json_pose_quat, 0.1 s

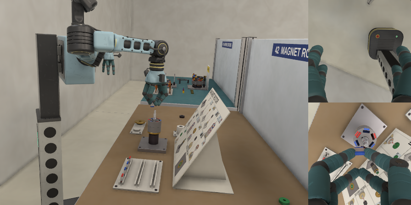R 280 -470 1056, 0 -1 -100, 99 12 0, 10, tips 19 -13 130, 19 13 131, -19 4 128, -19 -7 128. L 309 350 1076, 0 0 -100, 0 -100 0, 112, tips 19 66 131, 19 -66 131, -19 -66 131, -19 66 131. Base. Camera -195 -1451 1314, 42 88 -23, 91 -42 5
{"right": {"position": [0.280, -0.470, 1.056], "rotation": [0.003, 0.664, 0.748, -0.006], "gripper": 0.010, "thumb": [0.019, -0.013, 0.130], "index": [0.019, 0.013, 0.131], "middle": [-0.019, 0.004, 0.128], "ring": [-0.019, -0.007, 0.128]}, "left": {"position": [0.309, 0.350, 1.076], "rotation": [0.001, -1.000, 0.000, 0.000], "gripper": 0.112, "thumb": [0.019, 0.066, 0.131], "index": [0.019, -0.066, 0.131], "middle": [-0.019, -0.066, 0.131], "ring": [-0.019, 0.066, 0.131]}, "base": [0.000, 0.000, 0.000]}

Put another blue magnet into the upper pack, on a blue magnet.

{"right": {"position": [0.292, -0.450, 1.024], "rotation": [0.000, 0.708, 0.706, -0.004], "gripper": 0.000, "thumb": [0.019, 0.000, 0.124], "index": [0.019, -0.010, 0.120], "middle": [-0.019, -0.010, 0.121], "ring": [-0.019, 0.007, 0.121]}, "left": {"position": [0.310, 0.350, 1.076]}}
